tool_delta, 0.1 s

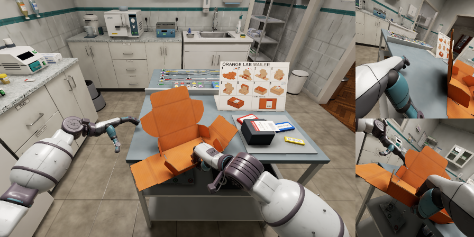R 86 579 425, -15 95 29, -44 -33 83, 0, tips 22 48 152, 31 66 155, 7 67 153. L -233 572 582, 79 58 -20, -25 0 -97, 119, tips 21 44 130, 30 -160 130, 6 -161 132. Base. Head 0 38. Camera 1457, 0 62 79, 100 0 0

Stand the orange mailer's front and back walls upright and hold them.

R504505499500499503500t502521492i498486493m500494497 Lt500500500i500500500m500500500 B500500500
